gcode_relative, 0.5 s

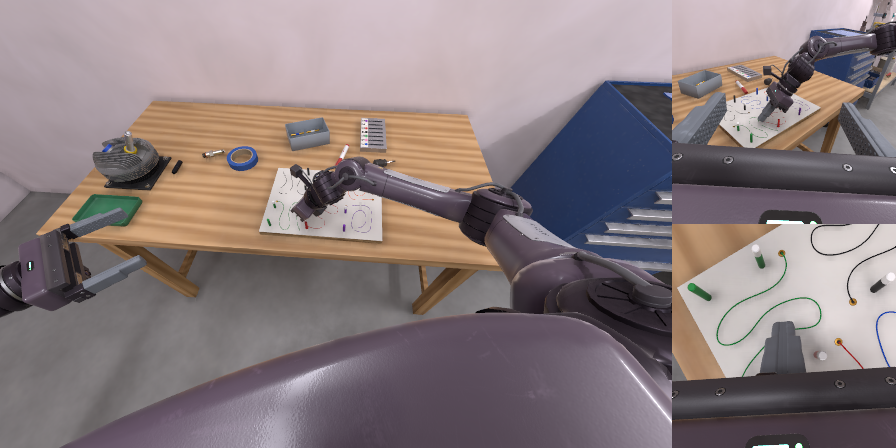R 600 -38 44, 43 38 -82, 66 -75 0, 0. L 422 260 304, 37 -93 -7, -93 -37 1, 110. Camera 123 -18 660, 53 -16 -83, -29 -96 0

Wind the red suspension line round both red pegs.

T1 G91 G1 X42.3 Y-32.1 Z-0.6 A0.2 B-0.1 C-1.9 S0.0
T2 G91 G1 X0.1 Y-0.3 Z0.1
